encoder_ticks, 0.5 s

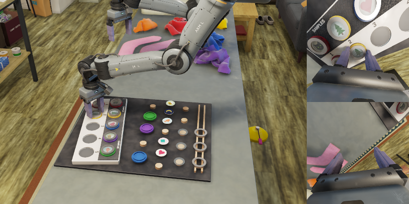R joints 15 4 -16 99 19 -114 32, 490 -188 237, 0 0 -100, 57 82 0, 94. L joints 21 -2 -11 58 -9 -79 -17, 530 152 42, 0 0 -100, 60 80 0, 47. Torso joints 712. Base. Camera 120 1257 859, 13 -82 -56, -99 -15 -1
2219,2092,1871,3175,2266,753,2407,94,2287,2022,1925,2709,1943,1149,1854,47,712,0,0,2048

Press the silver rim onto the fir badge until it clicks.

2219,2092,1871,3175,2266,753,2407,94,2287,2022,1925,2708,1943,1149,1854,62,712,0,0,2048
